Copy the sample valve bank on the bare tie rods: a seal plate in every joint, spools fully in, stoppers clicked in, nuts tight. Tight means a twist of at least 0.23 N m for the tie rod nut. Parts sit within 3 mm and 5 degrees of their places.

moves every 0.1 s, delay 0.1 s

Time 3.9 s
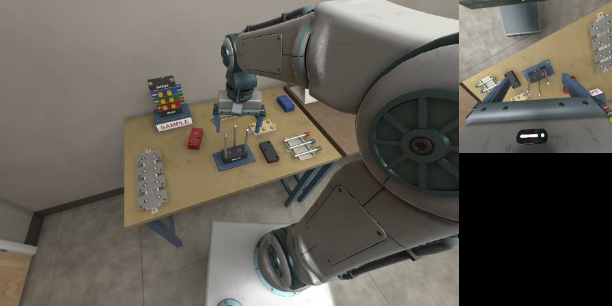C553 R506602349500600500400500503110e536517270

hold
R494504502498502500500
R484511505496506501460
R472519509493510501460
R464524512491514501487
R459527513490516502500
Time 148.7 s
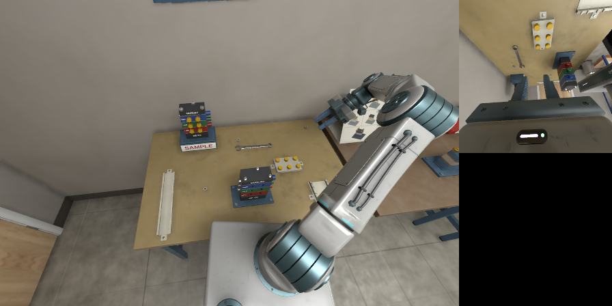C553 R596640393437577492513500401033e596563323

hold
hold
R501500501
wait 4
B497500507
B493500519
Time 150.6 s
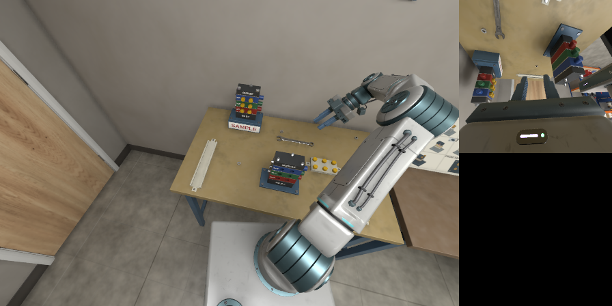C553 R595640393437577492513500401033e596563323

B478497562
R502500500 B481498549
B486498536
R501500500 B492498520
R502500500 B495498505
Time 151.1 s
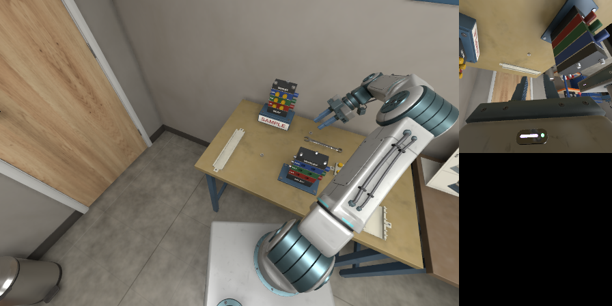C553 R595640393437577492513500401033e596564324

R502501500 B487499490
B472499479
B456500469
R501497497 B446500462
R501499499 B443501459
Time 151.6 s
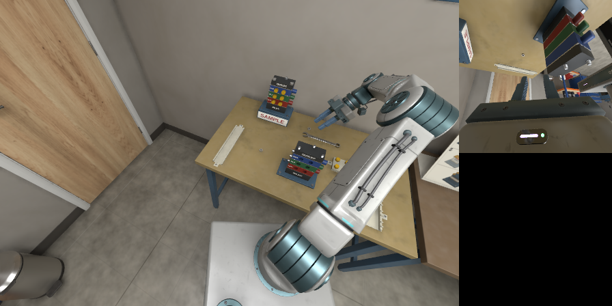C553 R596640393437577491513500401033e596564323

B446501461
B455501466
B469500477
B486500488
R499501503499500500500
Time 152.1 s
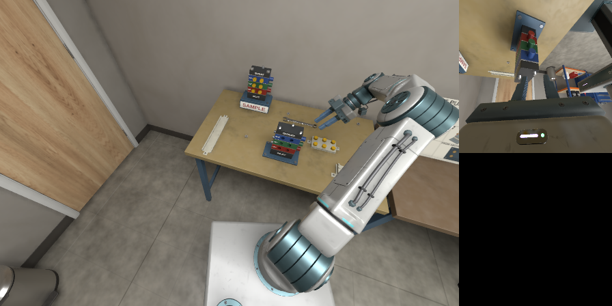C553 R596639393437577492513500401033e596564324

hold
hold
hold
hold
hold
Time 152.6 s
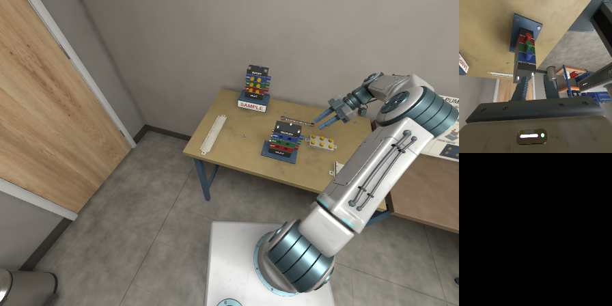C553 R596639393437577491513499401033e596564324

hold
hold
hold
R501503502500508498500
R503506504500517495500
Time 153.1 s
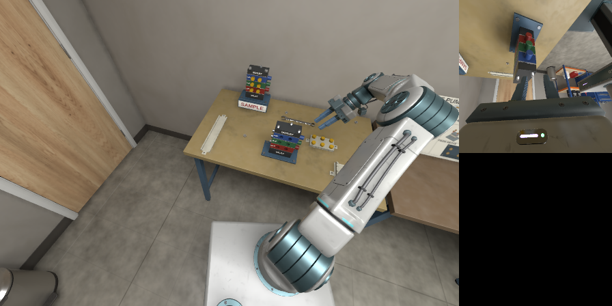C553 R596640393437577491513499401033e596564324

R505509505500525492500
R506511506500529491500
R508512506498532490500
R509512506497533490500
R508512505496533491500
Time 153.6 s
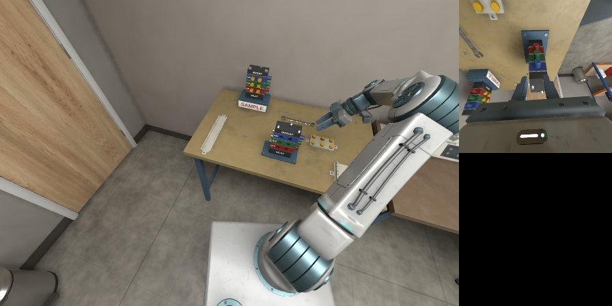C553 R598644396449585515470499405033e593553317

R508512504495533491500
R509512504493533492500
R508512503492533493500
R508512502492533494500
R508511502492532494500
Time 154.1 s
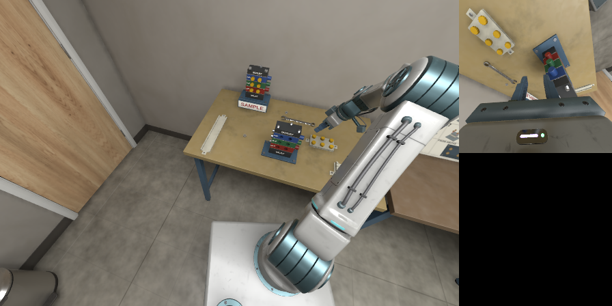C553 R603651398476593528422499438033e582545318

R508511501491532495500
R507512501490533497500
R506512501490533499500
R506512500490533499500
R505512499489533500500
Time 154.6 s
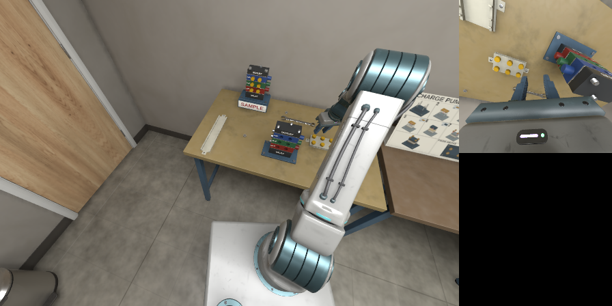C553 R607657398497598520400499491033e569546328

R505511500490533502500
R505511500490533503500
R504512500490533504500
R503512500491532505500
R502511500492532506500e502525517
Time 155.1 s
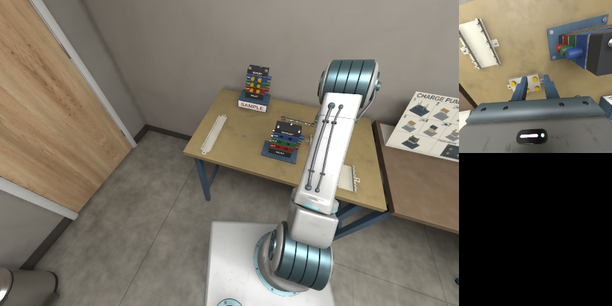C553 R609663398500600502412500548033e562556339

R503511500493533507500e506525515
R502511502494533508500
R502511502495533509500
R502510502496533509500
R502510503497532510500
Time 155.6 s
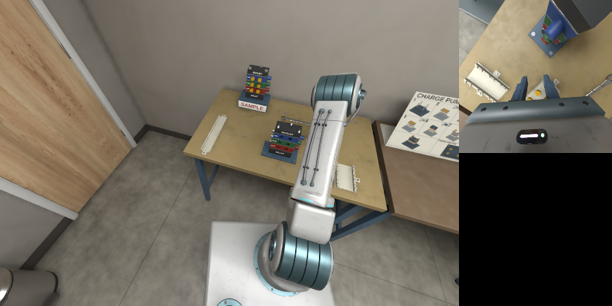C553 R610668399486599493454500589033e566568346

R502510504498532510500
R502510504499533510500
R502510505500533510500
R502510506502532510500
R503510506503532510500
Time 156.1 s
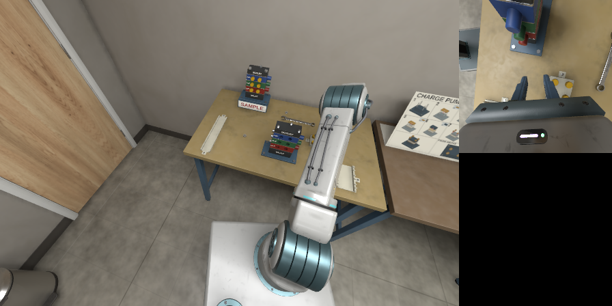C553 R611674401467594504511500599033e574575346

R504510506504533510500
R504509506505533509500
R505510506506533508500e506494494
R506509507507532507500
R507509507508532507500
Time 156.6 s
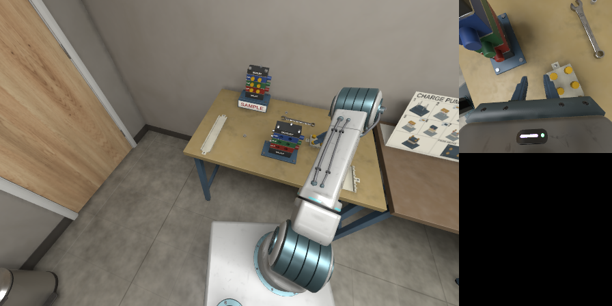C553 R613679404462587532564500576033e579574343

R508509507509533506500
R508509506509533505500
R508508506509531503500
R507508504508527502500e503495495
R507507503507523502500
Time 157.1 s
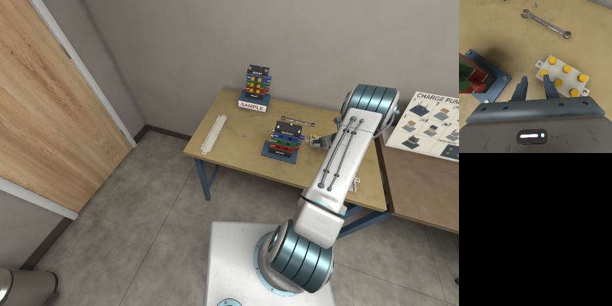C553 R617684408482576562596500529033e584570338

R505505502505518501500
R504503501503512500500
R502501501502506500500
R501500501501502500500
hold
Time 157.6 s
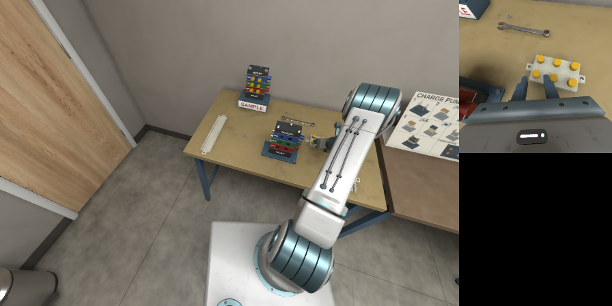C553 R620686408499571570600500501033e583569338

hold
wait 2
R499500500
R499500501
hold
hold
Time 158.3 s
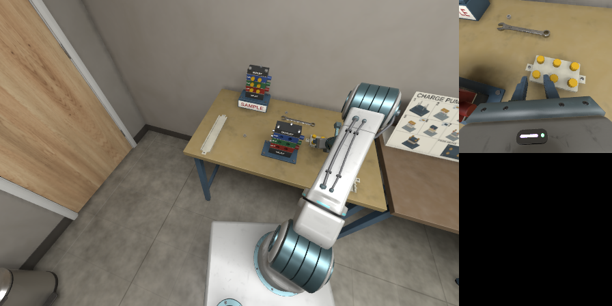C553 R619686409499571571600500501033e583569338

hold
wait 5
R500507506
R500515513
R500521517
R500519516
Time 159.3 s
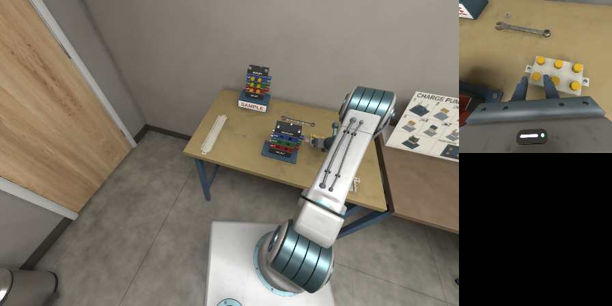C553 R619690412499571571600500501033e583573340

R500515513
R500511510
R501506506
hold
hold
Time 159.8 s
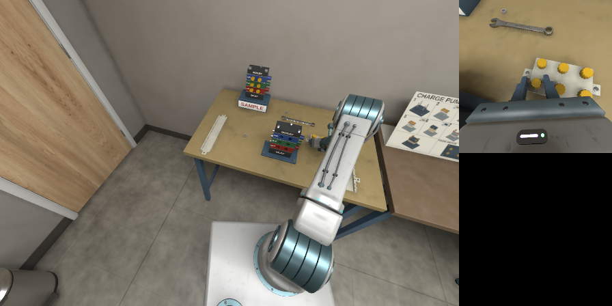C553 R619696418499571571600500501033e584581343

R500500499500501500467
R500500500
hold
hold
hold
hold
